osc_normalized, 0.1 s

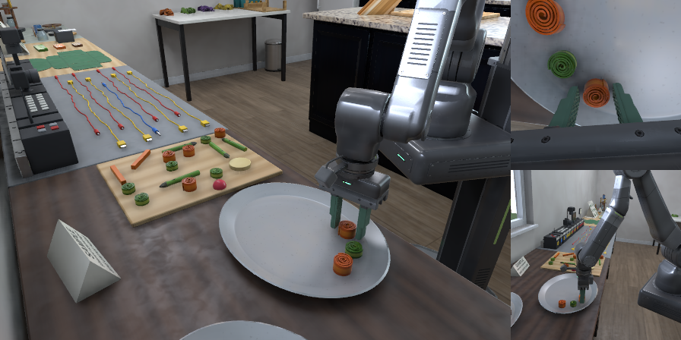R 384 268 27, 0 0 -100, 64 -76 0, 42. Camera 631 793 461, -12 -87 -49, -99 15 -2

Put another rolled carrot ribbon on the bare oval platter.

[0.004, 0.005, 0.039, 0.000, 0.000, 0.000, 0.15]
